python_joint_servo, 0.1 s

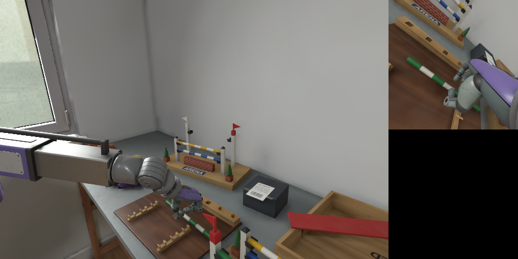R joints 62 83 183 31 -59 -57, 471 -596 28, 0 0 -100, 97 -26 0, 7, tips 17 29 104, 18 66 105, 6 36 87, -8 31 79, -18 32 70. Torso joints 609. Base. Camera -5 -992 512, 77 57 -30, 58 -81 -4
arm.servo_j([1.082, 1.449, 0.183, 0.536, -1.038, -0.998])
arm.gripper.move(0.007)
arm.move_thumb(0.017, 0.029, 0.104)
arm.move_index(0.018, 0.066, 0.105)
arm.move_middle(0.006, 0.036, 0.087)
arm.move_ring(-0.008, 0.031, 0.079)
arm.move_little(-0.018, 0.032, 0.070)
torso.move(0.609)
base.move(0.000, 0.000, 0.000)

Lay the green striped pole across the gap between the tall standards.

arm.servo_j([1.082, 1.424, 0.185, 0.544, -1.016, -1.014])
arm.move_thumb(0.017, 0.030, 0.104)
arm.move_index(0.018, 0.065, 0.105)
arm.move_middle(0.006, 0.036, 0.086)
arm.move_ring(-0.008, 0.031, 0.078)
